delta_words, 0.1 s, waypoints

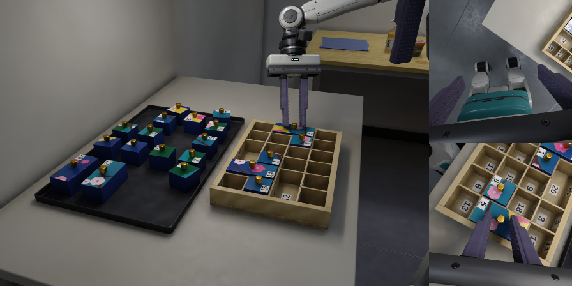R 198 417 876, 0 86 -52, -100 0 -1, 32. L 243 122 378, 0 100 0, -38 0 92, 128. Base. Camera 484, 0 48 88, 100 1 0

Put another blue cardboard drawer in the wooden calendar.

R left 1 up 14 tipaway 0 open 1 B500500500
